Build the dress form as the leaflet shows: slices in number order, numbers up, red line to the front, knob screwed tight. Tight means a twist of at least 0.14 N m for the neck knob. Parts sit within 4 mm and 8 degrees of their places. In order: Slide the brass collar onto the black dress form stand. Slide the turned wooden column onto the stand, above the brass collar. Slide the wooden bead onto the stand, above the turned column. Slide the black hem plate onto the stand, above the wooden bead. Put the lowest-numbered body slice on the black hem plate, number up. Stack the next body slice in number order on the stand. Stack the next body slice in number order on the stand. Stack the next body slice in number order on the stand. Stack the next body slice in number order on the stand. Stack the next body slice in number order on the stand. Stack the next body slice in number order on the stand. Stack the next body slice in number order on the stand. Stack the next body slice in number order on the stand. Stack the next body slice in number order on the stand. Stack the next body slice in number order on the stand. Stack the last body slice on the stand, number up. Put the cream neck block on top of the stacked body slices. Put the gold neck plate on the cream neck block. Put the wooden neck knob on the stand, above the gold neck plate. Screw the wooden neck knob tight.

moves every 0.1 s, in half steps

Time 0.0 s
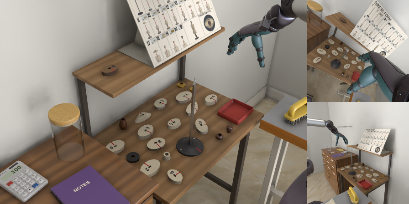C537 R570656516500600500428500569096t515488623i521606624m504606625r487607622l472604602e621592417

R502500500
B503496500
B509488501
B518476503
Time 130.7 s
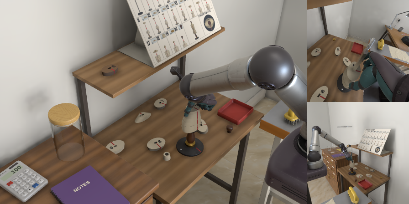C537 R535720532480595524577500564052t515501625i515591626m506544566r490541558l478540552e565619440

R572516483500472500500t500501500m500500506
R595524503500468500500m500500506r500500504
R607532526500466500500r500500502l500500502
R604536553500468500500r500500502
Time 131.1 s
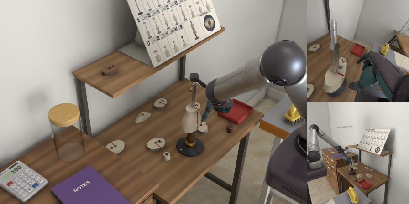C537 R552724532476595519562500578051t515501625i515591626m506544573r490540563l478539557e570615439

R590540575500468500500r500500502l500500502
R564542595500468500500r500500502
R535542608500468500500r500500502l501500502
R502540614500468500500
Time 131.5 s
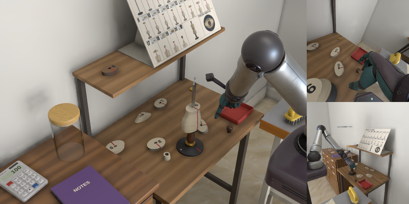C537 R562732548473595514546500589051t515501625i515591626m506544574r490540566l479539559e562616455

R475538615502470502500
R452536609502472502500e468536618
R434534604502472500500e478536608
R420530595500474500500e488534597
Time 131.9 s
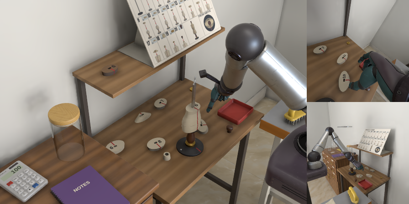C537 R553739567471595509529500596051t515501625i515591626m506544574r490540566l479539559e557622477

R411528589500476500500
R406528583500478502500
R403528578502478502500
R399528573502476502500
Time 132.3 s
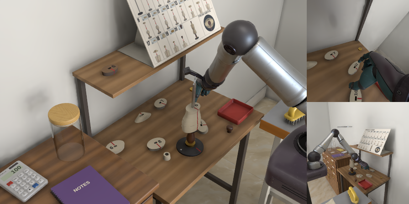C537 R537744582470595504515500599051t515501625i515591626m506544574r490540566l479539559e557628494

R396530569502476500500
R393532564500476500500
R394534558500476500500
R402532547500478502500
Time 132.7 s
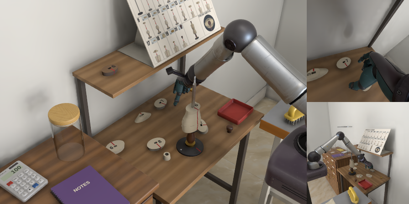C537 R518751593470595499500501600051t515501625i515591626m506544574r490540566l479539559e562635511

R414530537502480502500
R432524526502484502500
R450520517502488502500
R472512509
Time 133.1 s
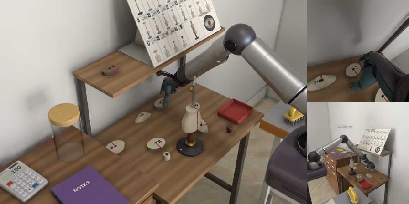C537 R507755598469595497491500600051t515501625i515591626m506544574r490540566l479539559e565643522

hold
hold
R500496498500500500500
R502498498
hold
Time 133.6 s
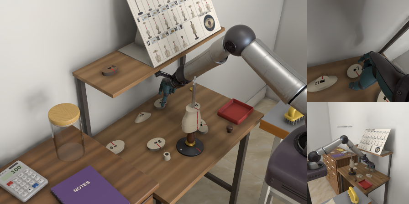C537 R506756598469595497490500600051t515501625i515591626m506544574r490540566l479539559e565645523

R502500502
R500508510
R499516518
R500526520
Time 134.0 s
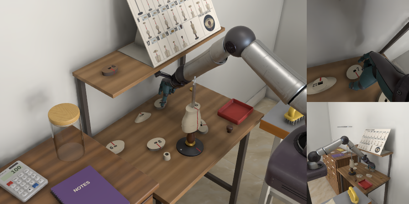C537 R505757600469595497490500600051t515501625i515591626m506544574r490540566l479539559e566646524

R499532516
R500534510
R501532504
R502526500
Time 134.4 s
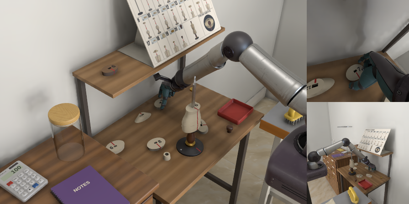C537 R505763602469595497490500600051t515501625i515591626m506544574r490540566l479539559e565652527

R500520498
hold
hold
hold
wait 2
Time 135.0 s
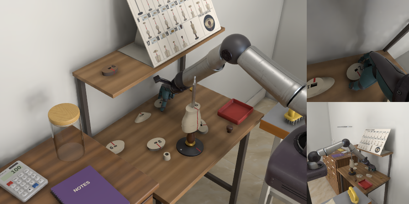C537 R505766602469595497490500600051t515501625i515591626m506544574r490540566l479539559e564654526

hold
R502498498
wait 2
Rt500504500i500496500
hold
Rt500504500i500496500
Rt500504500i500496500
Rt500504500i500496500
Rt500504500i500496500
Rt500504500i500496500
Ri500496500
Rt500501500i500498500
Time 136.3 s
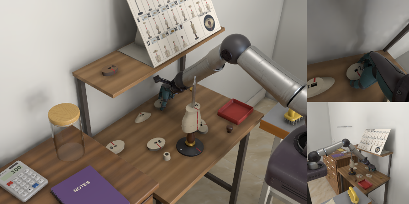C537 R505766602469595497490500600040t515509625i515583626m506544574r490540566l479539559e564654526

Rt500506500i500494500m500500498r500500498l500500499
R502498498t501511499i501490499m500500497r500500497l500500497
Ri501489499m500500497l501500497
R503496496t501512499i501488499m500500497r500500497
R508484491500498500500t500512499i501488499m500500497r500500497l501501498
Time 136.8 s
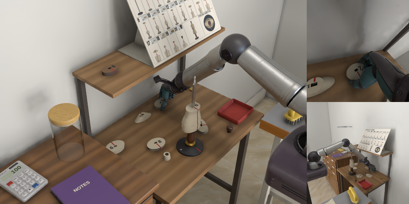C537 R505765602469595497490500600038t515510624i515582625m506544570r490540563l479539556e564654526

R515470482m500500497l500500498
R530456467500496500500m500500497r500500497l500500498
R543448451500496500500m500500497l500500498
R555440435500494500500
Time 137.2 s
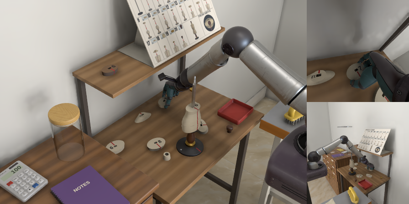C537 R511758596469595496488500599037t515511624i515582625m506544566r490540560l479540554e563645521

R563434422500494500500m500500497r500501497l500501498
R566430416500494500500e499414416
R566426414e507416416
R560422415m500501499r500501499l500501499e521414418
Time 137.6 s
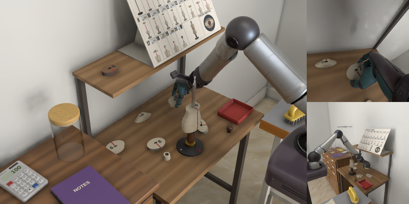C537 R521745581469595496485499599037t515511624i515582625m506544564r490541557l479540552e562630506

R556416417e536412423
R546408423498502500500e554410426
R536402427498506500500r499501499e569410431
R524394435498512500500
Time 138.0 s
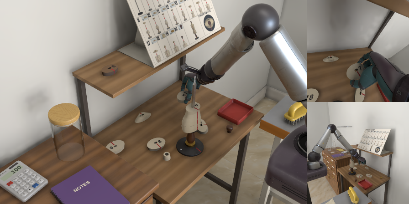C537 R528729568469595496487500599038t515511624i515582625m506545563r490542556l478541551e569615492

R513386441498516500500
R503382448500518498500
R494380452500518498500
R490378453500518498500
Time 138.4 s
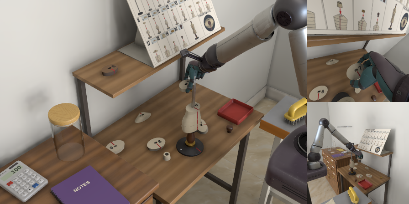C537 R529711560469595500497499600038t515511624i515582625m506545563r490542556l478541551e586601481

R488378455498518500500
R490378452498516500500
R494380446498514500500
R502388435500510500500
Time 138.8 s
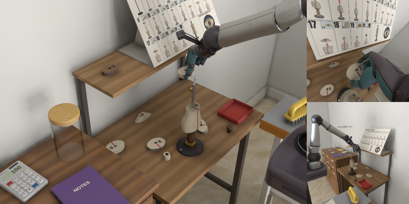C537 R527690551469595502507500600038t515511624i515582625m506545563r490542556l478541551e601595473

R513398427500508500500
R526430423500506500500
R536462427
R537492442
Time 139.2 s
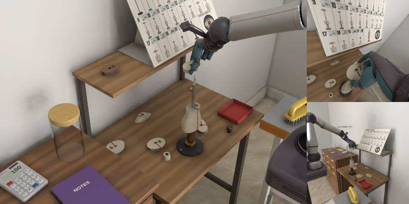C537 R531677537469595504511500599038t515511624i515582625m506545563r490542556l478541551e615592467

R532506459498502498500
R520510477
R510506490
R505502497500500500500
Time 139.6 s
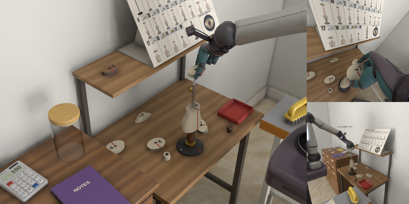C537 R534678533470595504512500599038t515511624i515582625m506545563r490542556l478541551e620592466

hold
R502498500
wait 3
R502500502
hold
hold
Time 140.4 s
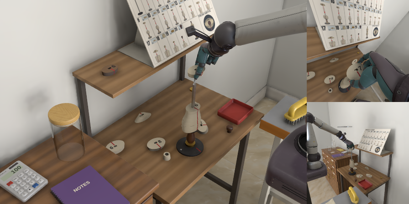C537 R534678533469595504512500599038t515511624i515582625m506545563r490542556l478541551e620592466

hold
R502504500500498500500
R502512502500496500500
R502518502500496500500
R504522503
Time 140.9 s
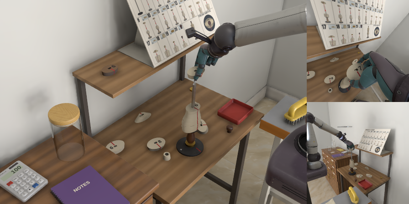C537 R534680533470595503510500599038t515511624i515582625m506545563r490542556l478541551e619592467

R504528501
R504534501
R502538500
R502542500
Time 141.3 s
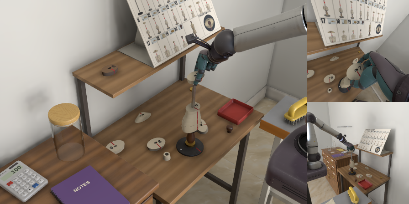C537 R534686533470595503510500600038t515511624i515582625m506545563r490542556l478541551e616592467

R502554498
R502568498
R502586500
R502594500
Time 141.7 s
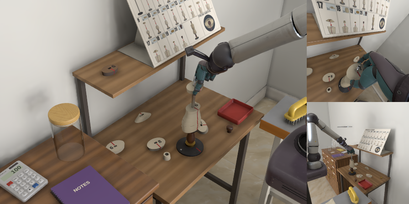C537 R534697533469595503510500599038t515511624i515582625m506545563r490542556l478541551e608593469

R502574500
R502544498
R504538499
R504546499
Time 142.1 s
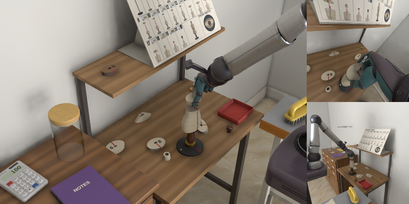C537 R534708533469595503510500600038t515510624i515582625m506545563r490542556l478541551e599595470

R502546500
R502534500
hold
R504506501
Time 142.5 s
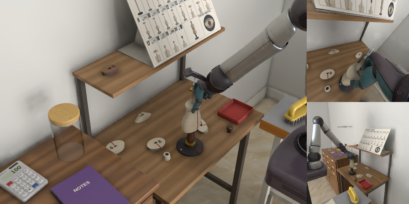C537 R534715533470595503510500599038t515510624i515582625m506545563r490542556l478541551e592597470

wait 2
Rt501509500i501491500
R504500499t500503500i500497500
R506500499t500499500i500501500
R508500499t500497500i500503500
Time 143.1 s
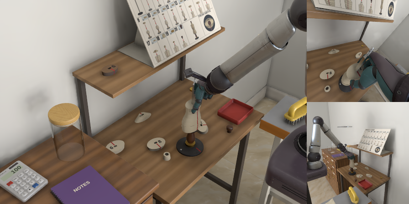C537 R534715533469595503510500600039t515510624i515583625m506545563r490542556l478541551e592597470

R516498501500506500500t500495500i500505500
R527498499500512502500t500485500i500516500m500499505r500500503l500500503
R545498490500522502500t500487500i500514500m500498507r500499504l500499503
R559502476500530500500m500498508r500498507l501498506
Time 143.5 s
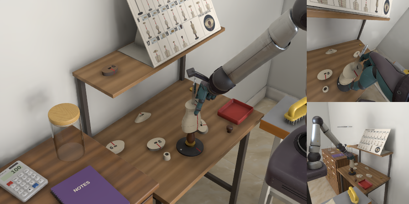C537 R538715533469595505516500599059t515497625i515598626m506543567r490542559l478541553e594597469

R559510444500536500500m500500506
R544516414500540500500m500501504r500500504l500500503
R504522397500536500500r500500502l500500502
R462526396500532498500r500500502l500500502
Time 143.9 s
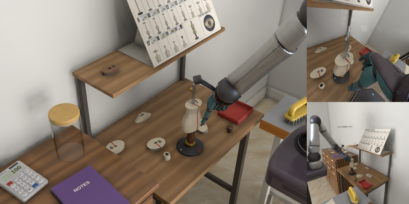C537 R545717520471595512538500592062t515495624i515599626m506544573r490541564l478540558e595596465

R426528405500528498500m500500501
R405532420498524498500
R391538440498522500500r500500501e397552483
R387546463498522500500e392564493
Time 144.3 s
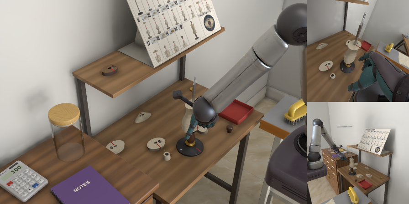C537 R529723506474595517552499585062t515495624i515599626m506544574r490540566l478539559e580603460

R393558495498522502500
R404570523500522502500
R419576552500520502500
R432580571500520500500
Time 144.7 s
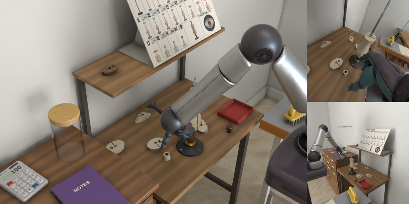C537 R511735509476595520564500577062t515495624i515599626m506544574r490540566l478539559e561617462

R444578585500518500500
R449578588500518502500
R455568581500516502500
R459558570500514502500e454578551
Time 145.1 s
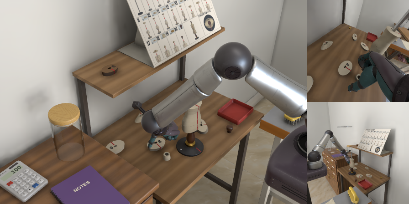C537 R502749524479595522572500569062t515495624i515599626m506544574r490540566l478539559e548633470

R466544553500510502500e468564543
R475532538500508502500
R486518522
hold
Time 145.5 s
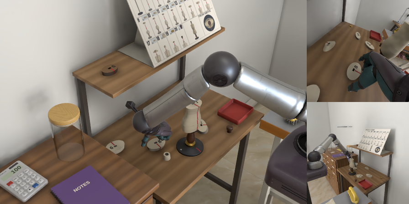C537 R497755532480595523576500565062t515495624i515599626m506544574r490540566l478539559e543642476

hold
hold
R509506508
R516516513
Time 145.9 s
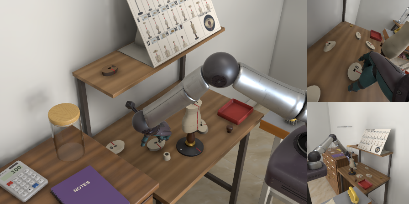C537 R497756532480595523576500565062t515495624i515599626m506544574r490540566l478539559e543643476

R520526516
R516532513
R511534508
R506534503
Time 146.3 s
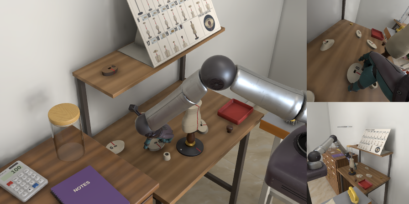C537 R499762535480595523576500565062t515495624i515599626m506544574r490540566l478539559e542646478

R504526501
R502520500
R502510500
hold
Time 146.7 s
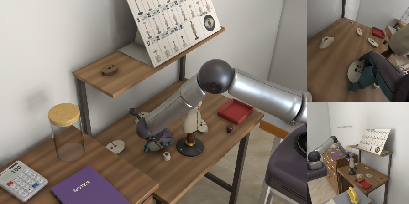C537 R499765535480595523576500565062t515495624i515599626m506544574r490540566l478539559e541649478

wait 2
Rt500505500i500495500
hold
Rt500505500
Rt500505500i500496500
Rt500505500i500496500
Rt500505500i500496500
Rt500502500i500499500
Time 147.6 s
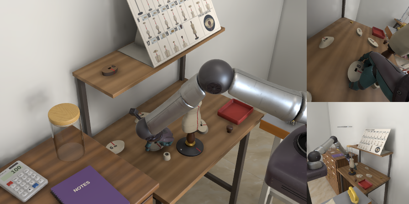C537 R499766535480595523576500565051t515502624i515592625m506544574r490540566l478539559e541649478

Rt500506501i500494501m500500499r500500499l501500499
Rt500510501i500489501m500500497r500500497l501500497
Rt500511501i500488501
R502494498t500512500m500500497r500500497
R503480494m500500497r500500497l501500498
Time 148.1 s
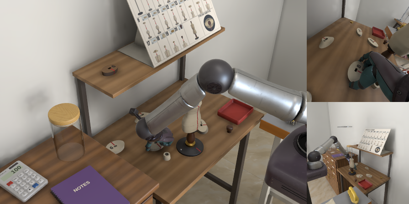C537 R499765534480595523576500565049t515504625i515591626m506544571r490540563l479539557e541649478

R502464488500498500500m500500497l501501498
R504444476500494500500m500500497r500500497l500501498
R507428463500490500500t501511500m500500497r500500497l500500498e526436478
R509412449500486500500e538420470
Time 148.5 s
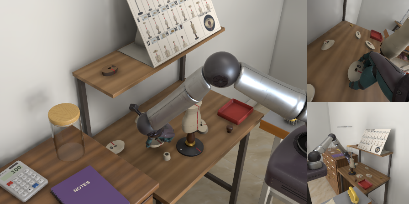C537 R499755530479595522573500568049t515504625i515591626m506544567r490540559l479540554e544642475

R511400439500482500500m500500497r500501497l500501498e547412466
R513392439500482500500e557410464
R517388442500482500500e565412469
R518384455500484500500t500511500m500501498r500501499l500501498
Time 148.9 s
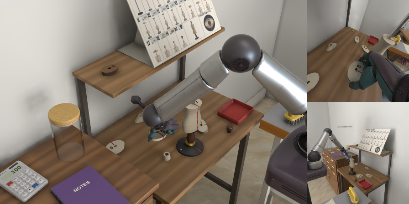C537 R501736519476595520565500576049t515504625i515591626m507544565r490541557l478541552e553625468

R522380467500488500500
R524378482500490500500
R527378495r500501499
R529378509500496498500
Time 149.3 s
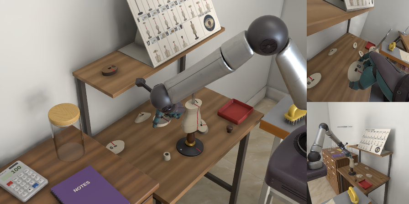C537 R504718516475595519561500579049t515504624i515591626m507545563r490542556l478542551e567611466

R531378518
R536380525
R539382531500500500500
R545386535
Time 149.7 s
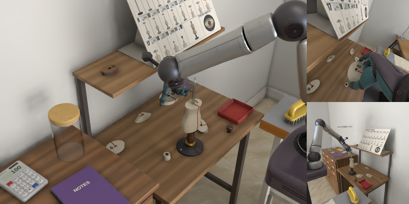C537 R511694520475595518560500580049t515504624i515591626m507545563r490542556l478542550e581602467

R552390538
R564400540
R578414543
R584446540
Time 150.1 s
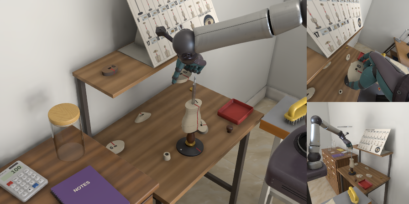C537 R522677527475595518560500580049t515504624i515591626m507545563r490542556l478542550e596596468

R581478537
R566504530
R549514523
R528512513
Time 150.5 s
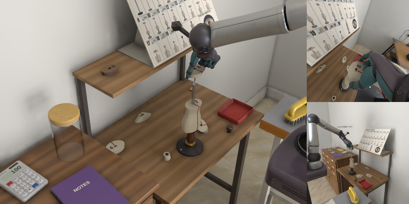C537 R533677532475595518560500580049t515504624i515591626m507545563r490542556l478542550e606594468

hold
hold
hold
R502508500
R502516502
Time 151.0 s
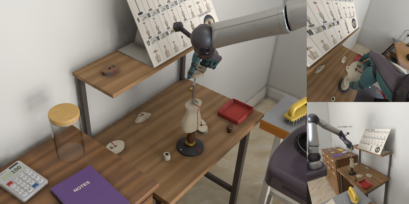C537 R534678532475595519560500580049t515504624i515591626m507545563r490542556l478542550e606594468

R502522502
R502524500
R502528500
R502532500t499511500i501489500r499501500
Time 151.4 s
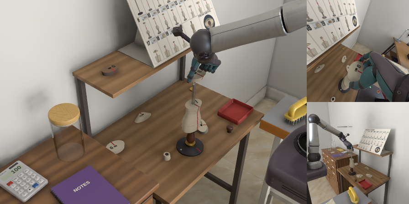C537 R533683533475595519560500580049t515504624i515591626m507545563r490542556l478542550e604594468

R502538500
R502542500
R504554501
R504566501
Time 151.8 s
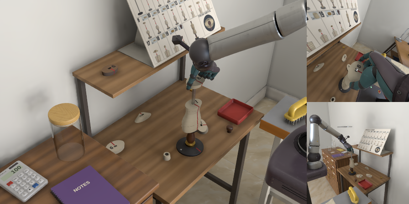C537 R533690533475595519560500580049t514504624i515591625m507545563r489543556l478542550e600595468

R504574499
R502574498
R502572498
R504566501
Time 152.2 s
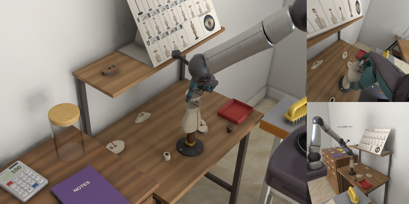C537 R533704533475595519560500580049t514504624i515591625m507545563r489543556l478542550e591598469

R504552501t502511501
R504534501
R502516500
hold
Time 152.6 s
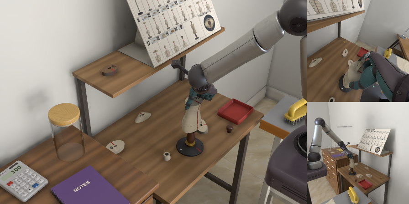C537 R533711533475595519560500580049t515503625i515591625m507545563r489543556l478542550e586600470

hold
R504502501t500508500i500492501
R504502499t500503500i500497500
R506502499t500499500i500501500
R506498499t500497500i500503500
R508482499500496500500t500495500i500505500
